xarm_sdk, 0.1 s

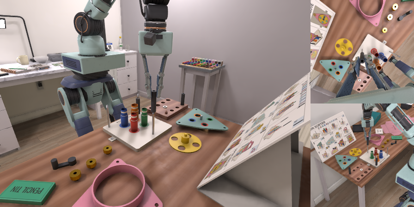R 548 -93 964, 0 0 -100, -68 -73 0, 17. Base. Camera 895 -495 1153, -59 70 -40, 76 65 2
arm.set_servo_cartesian([548.3, -92.9, 963.8, 179.9, 0.1, -43.1])
arm.set_gripper_position(103)
base.move(0.0, 0.0, 0.0)

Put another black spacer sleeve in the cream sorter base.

arm.set_servo_cartesian([548.3, -92.9, 959.9, 179.9, 0.1, -43.1])
arm.set_gripper_position(80)
